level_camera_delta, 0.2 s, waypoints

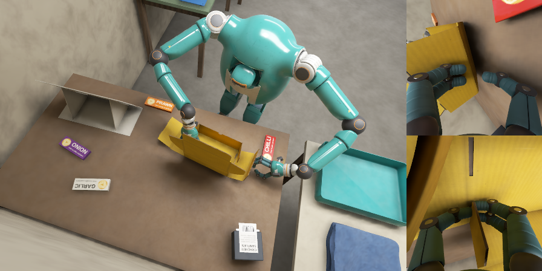R -8 1139 531, 6 93 -37, 91 -21 -36, 0, tips 0 -10 129, 12 6 130, -12 4 131. L 311 1098 414, -85 48 24, 33 82 -46, 25, tips 0 22 130, 12 -21 131, -12 -20 131. Base. Camera 1146, 5 88 47, 100 -5 0

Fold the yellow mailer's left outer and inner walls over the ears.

R499510501495501502501t500508495i500493497m500494496 L480494510503503506501t500500500i500499500m500500499
